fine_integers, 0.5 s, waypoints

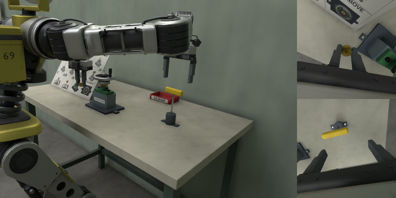R 435 -350 214, 0 0 -100, 1 -100 0, 104. L 324 151 100, 0 0 -100, 34 -94 0, 25. Base. Camera -295 -838 388, 72 62 -30, 67 -74 6
43451,-34962,21408,31393,84,-77,10430,32352,15091,9968,-30923,-5497,-74,2458,0,0,0

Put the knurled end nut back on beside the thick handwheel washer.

43478,-34971,21419,31399,85,-74,10430,34087,8645,18995,-28291,-13531,-19,0,4,20,6
